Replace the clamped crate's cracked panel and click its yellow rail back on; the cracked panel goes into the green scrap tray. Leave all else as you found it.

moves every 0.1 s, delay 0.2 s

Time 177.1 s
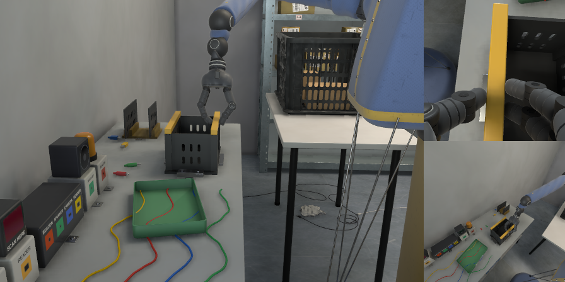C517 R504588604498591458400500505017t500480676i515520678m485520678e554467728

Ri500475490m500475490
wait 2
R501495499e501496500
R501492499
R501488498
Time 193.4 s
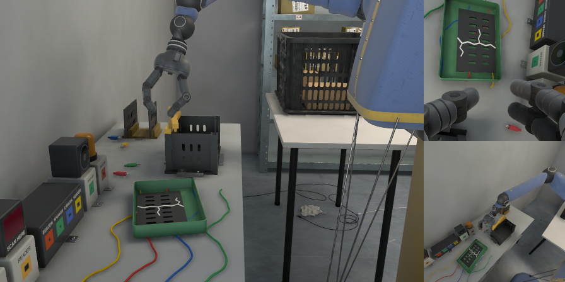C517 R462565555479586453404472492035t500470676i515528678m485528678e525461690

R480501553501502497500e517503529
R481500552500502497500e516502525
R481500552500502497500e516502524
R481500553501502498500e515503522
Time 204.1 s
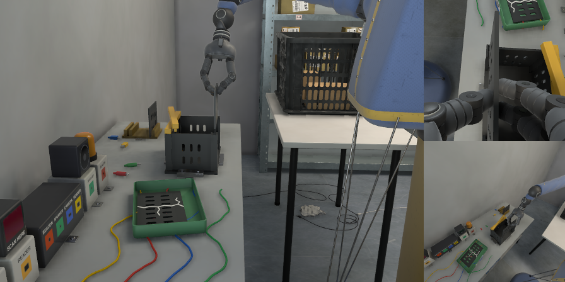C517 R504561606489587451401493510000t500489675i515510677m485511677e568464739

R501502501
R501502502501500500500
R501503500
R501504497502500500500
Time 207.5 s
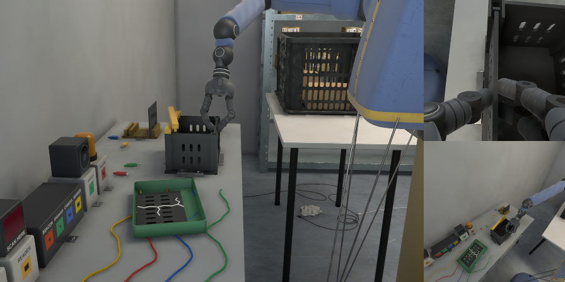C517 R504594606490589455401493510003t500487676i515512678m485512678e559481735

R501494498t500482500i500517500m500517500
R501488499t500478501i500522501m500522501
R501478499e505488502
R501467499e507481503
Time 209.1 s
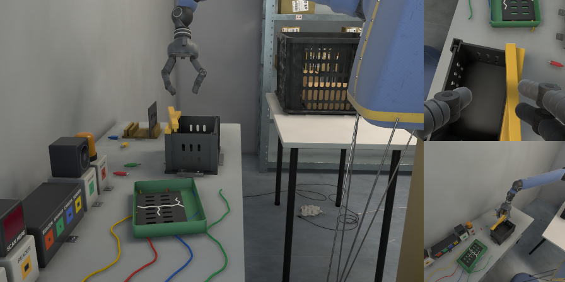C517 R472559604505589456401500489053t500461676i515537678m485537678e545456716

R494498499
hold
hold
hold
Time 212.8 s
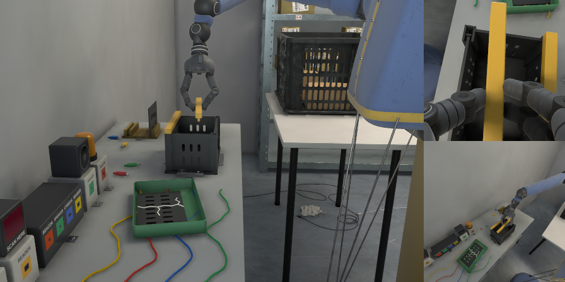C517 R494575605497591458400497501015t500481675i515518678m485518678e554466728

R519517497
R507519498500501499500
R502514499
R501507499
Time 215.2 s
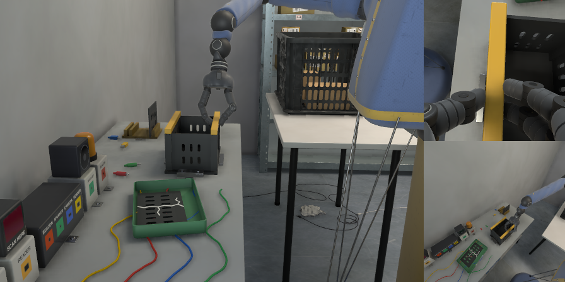C517 R504589604493590458400496506014t500481675i515518677m485518678e555475731

R500512499
R500506499
R500500499
R501498499
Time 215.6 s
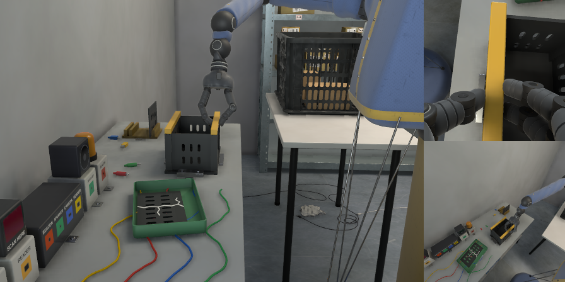C517 R504589604494590458400496506014t500481675i515518677m485517677e555475731

R501496499
hold
hold
hold
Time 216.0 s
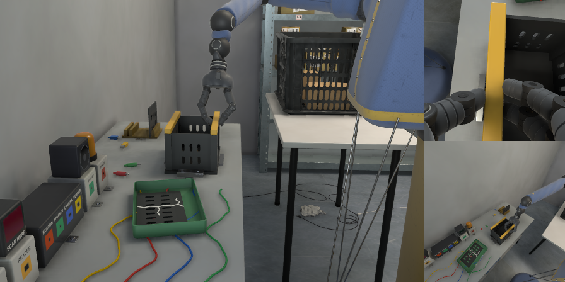C517 R504588604494591458400496506015t500480675i515518677m485518678e555475731

R501498498t500515494i500488496m500487496
R501499499t500499500i500499500m500499500
Rt500498500i500501500m500501500
Rt500498500i500503500m500503500
Rt500497499i500503499m500503499
R501498499t500492500i500509500m500510500
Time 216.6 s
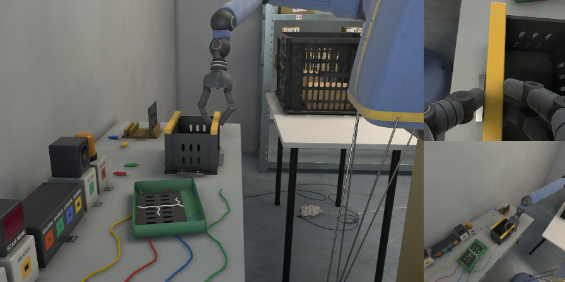C517 R504588604494591458400496506019t500478676i515520678m485519678e555475731

R501494498t500483501i500516500m500517500e502495501
R501487497t500487501m500515500
R501474495
R500463494t500497500
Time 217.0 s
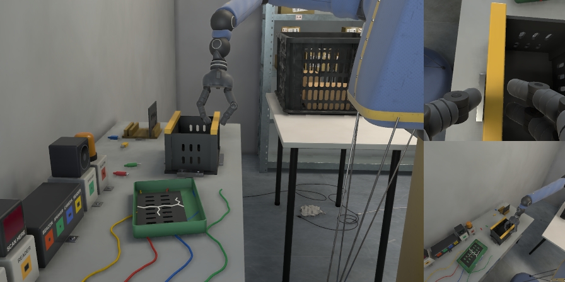C517 R504587604494591458400496506041t500467676i515530678m485531678e556473731

R500458493e504477498
R501460493e504476497
R500469494
R500481497
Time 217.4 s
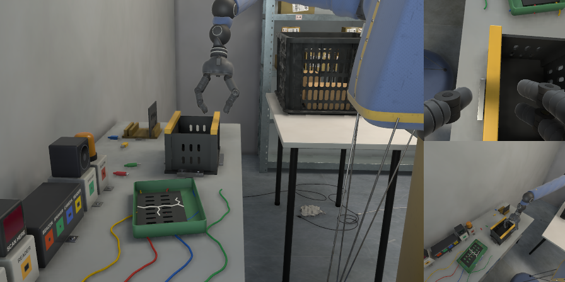C517 R504572602494591458400496506052t500462676i515537678m485537678e557463730

R500491498
hold
R501499498
hold
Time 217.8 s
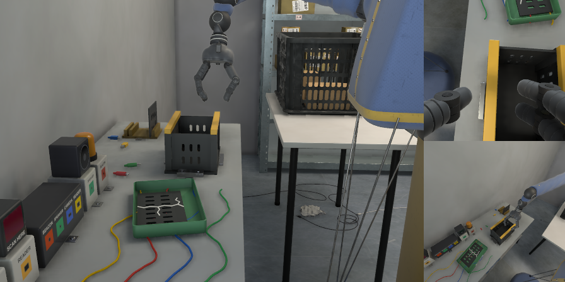C517 R504565601494591458400496506053t500461676i515537678m485537678e558461730

hold
hold
hold
hold
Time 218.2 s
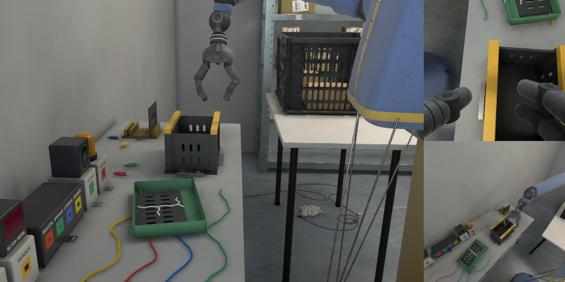C517 R504565601494591458400496506053t500461676i515537678m485537678e558461730

hold
hold
hold
hold
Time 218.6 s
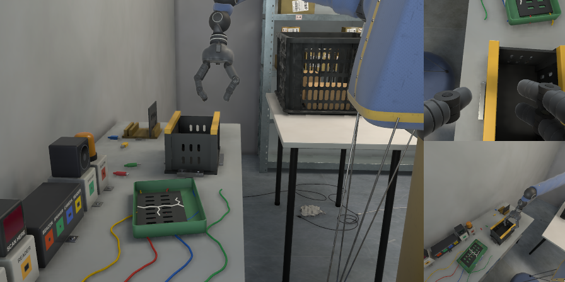C517 R504565601494591458400496506053t500461676i515537678m485537678e558461730

done
